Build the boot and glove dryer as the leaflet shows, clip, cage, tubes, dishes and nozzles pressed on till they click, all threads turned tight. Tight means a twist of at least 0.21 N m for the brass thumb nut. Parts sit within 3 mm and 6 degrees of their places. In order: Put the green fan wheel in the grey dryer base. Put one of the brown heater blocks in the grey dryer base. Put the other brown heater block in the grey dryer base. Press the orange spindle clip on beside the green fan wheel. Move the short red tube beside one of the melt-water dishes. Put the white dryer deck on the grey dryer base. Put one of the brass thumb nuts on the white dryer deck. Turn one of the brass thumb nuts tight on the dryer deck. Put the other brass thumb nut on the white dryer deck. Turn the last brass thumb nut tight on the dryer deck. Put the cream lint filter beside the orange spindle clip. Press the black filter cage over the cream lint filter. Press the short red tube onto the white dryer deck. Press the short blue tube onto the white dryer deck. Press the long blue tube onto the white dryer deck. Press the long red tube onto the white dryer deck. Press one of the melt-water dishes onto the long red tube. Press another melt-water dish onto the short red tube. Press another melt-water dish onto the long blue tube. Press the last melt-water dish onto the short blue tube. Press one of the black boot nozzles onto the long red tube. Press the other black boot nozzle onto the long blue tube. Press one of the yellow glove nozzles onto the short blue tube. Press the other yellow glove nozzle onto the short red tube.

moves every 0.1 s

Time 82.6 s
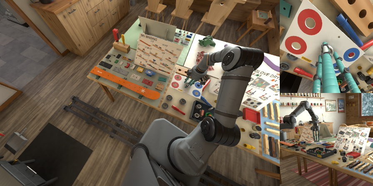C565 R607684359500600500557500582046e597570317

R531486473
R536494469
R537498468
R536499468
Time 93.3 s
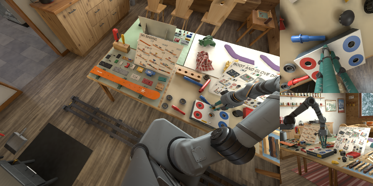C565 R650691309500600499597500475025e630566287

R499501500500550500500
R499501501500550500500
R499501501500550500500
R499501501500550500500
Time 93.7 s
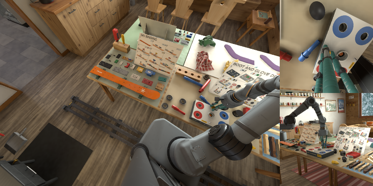C565 R650691309499600499552500414025e630565289

R499501501500550500500
R499501501500549500500
R500501501500549500500
R500501501500550500500
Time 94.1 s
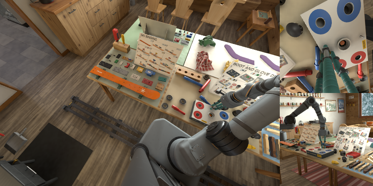C565 R650691309499600499478499402025e630565290

R500501501500550500500
R500501501500550500500
R500501501500550500500
R500501501500550500500
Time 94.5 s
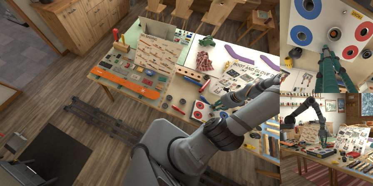C565 R650691309499600499416499446025e629564291

R500501501500550500500
R500501500500550500500
R500501500500546500500
R500501500500529500500
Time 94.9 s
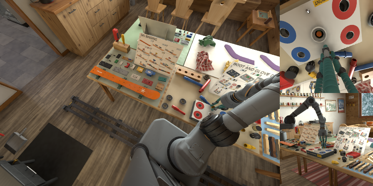C565 R650691309499600500401499517025e628564292

hold
hold
R500500500500500500500
hold
R500501500500500500510
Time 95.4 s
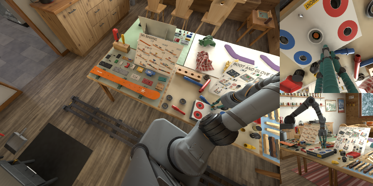C565 R650691309499600500403499526025e628564292

hold
hold
hold
R500499500500496500500
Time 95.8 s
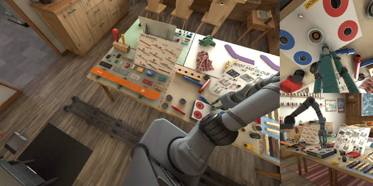C565 R650691309499600500403499526035e628565293

R500499500500478500500
R500500500500459500500
R501501500500450500500
R500500500500449500500
